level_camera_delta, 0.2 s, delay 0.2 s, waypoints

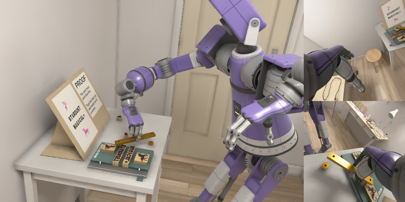R -19 676 1133, 0 100 0, 47 0 -88, 8, tips 16 31 124, 16 65 125, 6 45 63, -10 43 56. L 281 384 658, 0 100 0, 99 0 15, 96, tips 15 12 123, 21 -106 124, 4 -106 125, -13 -107 122. Base. Camera 747, 3 40 91, 100 -8 0

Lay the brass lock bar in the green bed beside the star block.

R470500420500537501492t502516494i502482494m500500500r500500500 L501500500500500500500i500500500m500500500 B500501500
